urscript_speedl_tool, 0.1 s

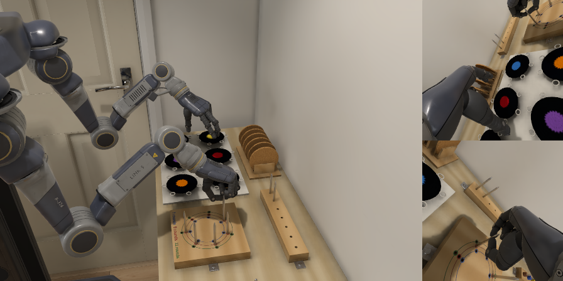R 23 620 731, 13 97 -21, 98 -10 17, 0, tips 17 36 106, 20 53 108, 6 44 67, -10 41 60, -21 40 54. L -48 574 1044, 19 98 2, -79 14 59, 96, tips 15 12 123, 23 -106 124, 6 -106 125, -10 -40 66, -21 -39 60. Base. Camera 704, -1 50 86, 100 3 0

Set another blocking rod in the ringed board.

speedl(in_tool([-0.034, -0.004, 0.004, 0.03, 0.54, 0.05]), a=5) # right
rq_move(255) # right
set_thumb([0.000, 0.000, 0.000]) # right
set_index([0.000, 0.000, 0.000]) # right
set_middle([0.000, 0.000, 0.000]) # right
set_ring([0.000, 0.000, 0.000]) # right
set_little([0.000, 0.000, 0.000]) # right
speedl(in_tool([0.000, 0.000, 0.000, 0.00, 0.00, 0.00]), a=5) # left
rq_move(0) # left
set_thumb([0.000, 0.000, 0.000]) # left
set_index([0.000, 0.000, 0.000]) # left
set_middle([0.000, 0.000, 0.000]) # left
set_ring([0.000, 0.000, 0.000]) # left
set_little([0.000, 0.000, 0.000]) # left
set_base([0.000, 0.000, 0.00])
